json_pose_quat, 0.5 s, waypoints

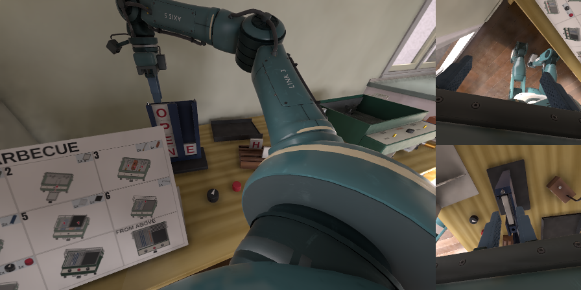R 530 -300 1045, 0 0 -100, 79 -61 0, 25. L 309 288 1110, 0 1 -100, 0 -100 -1, 110. Base. Head -50 36. Camera 86 -67 1193, 52 -62 -59, -77 -64 0
{"right": {"position": [0.530, -0.300, 1.045], "rotation": [0.000, -0.898, -0.441, 0.003], "gripper": 0.025}, "left": {"position": [0.309, 0.288, 1.110], "rotation": [0.003, -1.000, -0.001, -0.001], "gripper": 0.110}, "base": [0.000, 0.000, 0.000], "head": [-0.873, 0.628]}

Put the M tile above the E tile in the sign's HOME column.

{"right": {"position": [0.455, -0.322, 1.055]}, "left": {"position": [0.309, 0.287, 1.109], "rotation": [0.000, -1.000, -0.001, -0.001]}, "base": [-0.001, 0.000, 0.000], "head": [-0.871, 0.626]}
